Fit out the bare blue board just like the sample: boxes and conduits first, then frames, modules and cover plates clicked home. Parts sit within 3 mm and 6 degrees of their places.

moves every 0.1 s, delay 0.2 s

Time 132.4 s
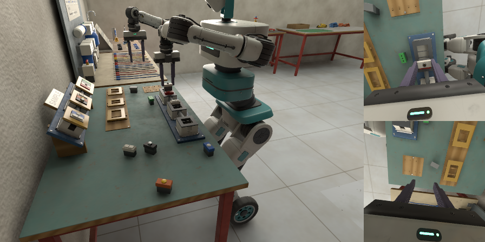C529 R430583590500600500404500472062e483540637 L479601534500600500596500529045e497524462

L500514500
L500514500
L500515500
L500516500
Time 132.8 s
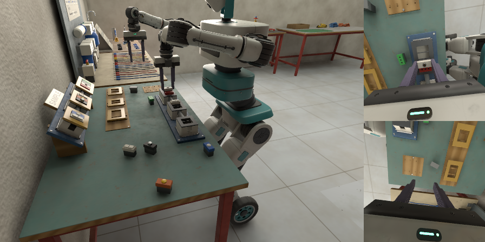C529 R430583590500600500404500472062e483540637 L479607534500600500596500529045e497527462

L500518500
L500516500
L500514500
hold
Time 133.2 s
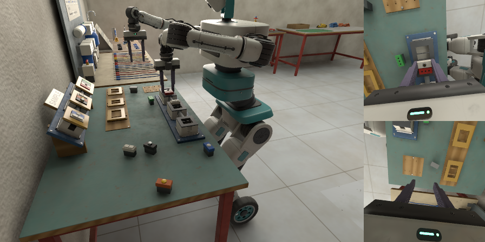C529 R430583590500600500404500472062e483540637 L479611534500600500596500529045e496529462

hold
R497507496500502500506 L500507500500501500517
R495516491500505500500 L500502500
R493528482500508500500 L500501500
R491537476500511500500 L500500500
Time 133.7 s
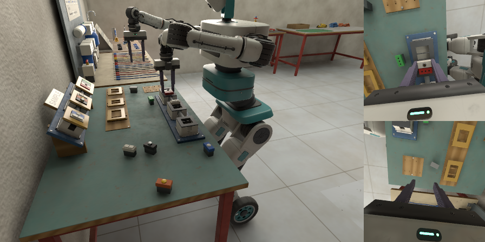C529 R430584589500600500404500473062e483540636 L479611534500600500596500529045e496529462

R491540474500513500500
R491539475500512500500 L500500500
R493532479500510501500
R494525484500508501500 L500499500
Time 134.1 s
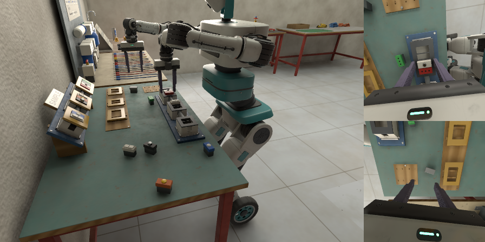C529 R426598580501600500401501488068e478544632 L479611534500600500596500529062e496529462

R496517489499505501500 L500492500
R498510493499503500500 L500482497
R499504497 L502473484
L504469468e508478468
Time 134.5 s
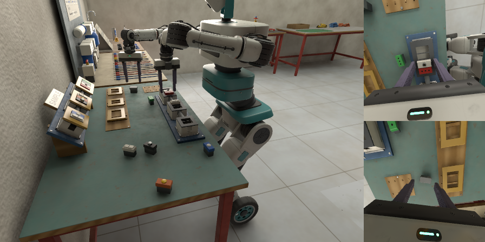C529 R424609573500600501400500500068e474548628 L479610534500600500596500529062e497528462

R500500500 L506475454
L507484446
L508491442
L508494441
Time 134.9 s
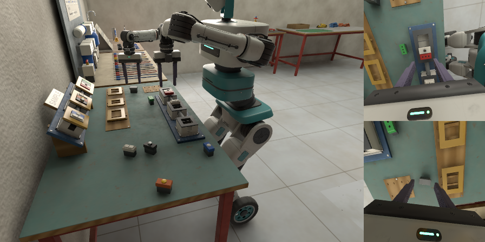C529 R424611572500600500400500502068e474548627 L481598522499600500596500529062e500520449

L508495440
L507495440
L507494440
L507494441
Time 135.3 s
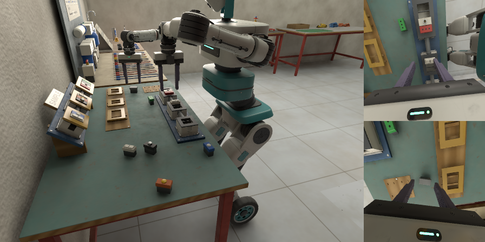C529 R424611572500600500400500501068e474548627 L484594496499600501596500529062e510519425

L508494441e541503461
L508495441e543504465
L507494441e543507469
L507494440e543510473
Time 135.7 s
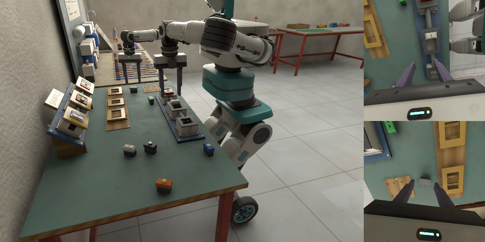C529 R424611572500600500400500501068e474548627 L487591470499600501596500529062e526521405

L507494440e542510478
L507494441e541510482
L507494441e538510486
L507494441e535510489
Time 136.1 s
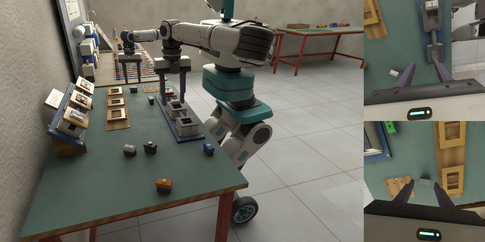C529 R424611572500600500400500501068e474548627 L490589448500600501596500529062e546525393

L507494441e532509492
L507494442e526508495
L507495445e520506497
L506495450
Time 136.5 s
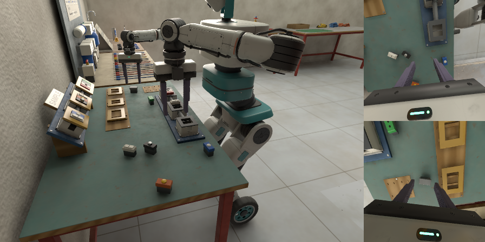C529 R424611572500600500400500501068e474548627 L494586422500600501596500529062e562530388

L504496459
L503497468
L502498479
L502499488
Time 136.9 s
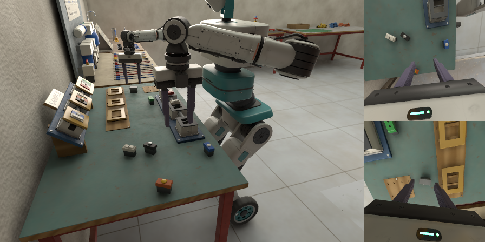C529 R424611572500600500400500501068e474548627 L497584397500600501596500529062e570532387

L501499495
hold
L499500500
hold
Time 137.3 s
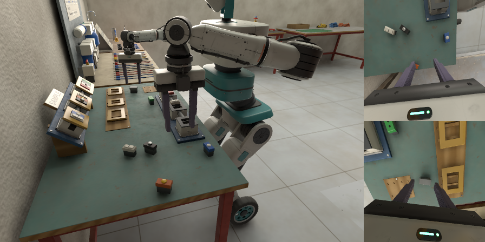C529 R424611572500600500400500501068e474548627 L498583391500600500596500529062e571533387

hold
L500500500
R499503500
R499508501
R499514501
R499517502
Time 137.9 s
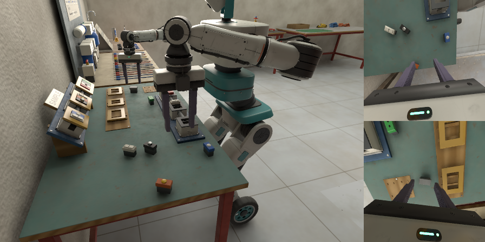C529 R423611572500600500400500501068e474549627 L498583391500600500596500529062e571533387

R499516501
R500511500
R500506499
hold
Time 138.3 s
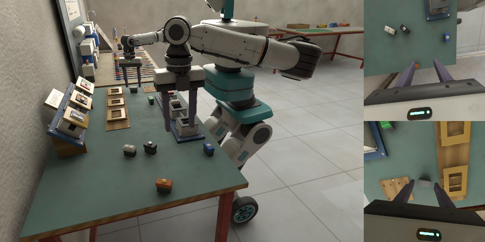C529 R423617572500600500400500501068e474551627 L498583391500600500596500529062e571533387

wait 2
R500500500500500500460
R500500500500501500460
R500500500500501500460
hold
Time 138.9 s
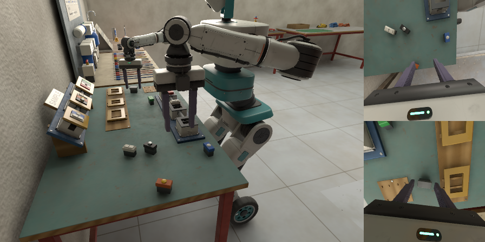C529 R423620572500600500400500502068e474551627 L498583391500600500596500529062e571533387

R500500500500499500460
R500500500500499500490
R501495500500500500490
R502488499500500500490
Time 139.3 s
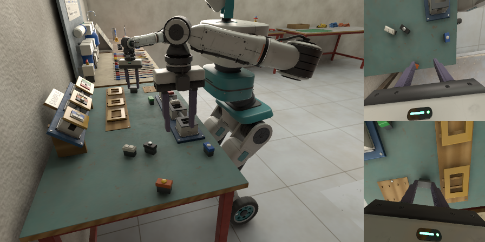C529 R423620572500600500400500502045e474551627 L498583391500600500596500529062e571533387

R510480494500499500500
R524474485500496500500
R537474478500494500500
R544478474500493500500e500490501
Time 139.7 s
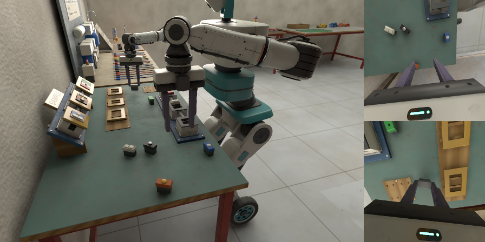C529 R426613570500600500400500500045e474550628 L498583391500600500596500529062e571533387

R548482472500492499500
R549482470500492499500
R549482470500492499500
R548483471500492499500
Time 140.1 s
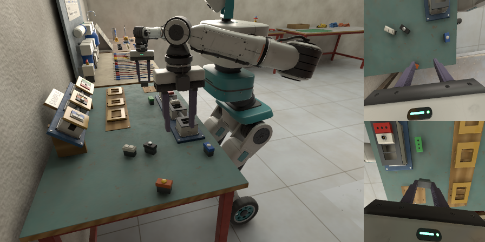C529 R446604559499600500401499489045e475546628 L498583391500600500596500529062e571533387

R547485472500492499500
R544488473500492499500
R537495477500494499500
R529504482500495499500
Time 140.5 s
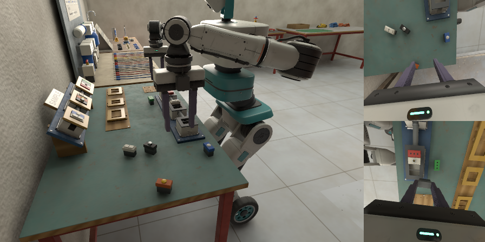C529 R466597546499600500403499477045e469544621 L498583391500600500596500529062e571533387

R519509488
R509510494499499499500
R503507498
hold
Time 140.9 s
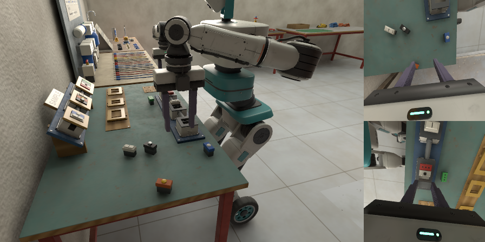C529 R477598540499600501404500471045e464544612 L498583391500600500596500529062e571533387

R500501500
hold
hold
hold
hold
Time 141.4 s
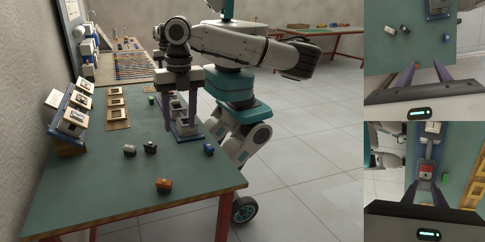C529 R478600540500600500404500471045e464545613 L498583391500600500596500529062e571533387

hold
R500502499
R499506499
R499510499
R500512500
R500513500
R500513500
